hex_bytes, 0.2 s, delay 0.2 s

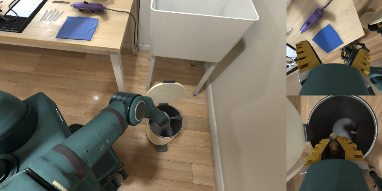R 173 878 297, 29 91 31, 29 23 -93, 7. L -234 269 755, 0 100 0, 62 0 -79, 87. Camera 1281, 2 88 47, 100 -3 0

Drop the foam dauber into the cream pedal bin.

7FF7FF8008008008007837FF7FF800800800800009
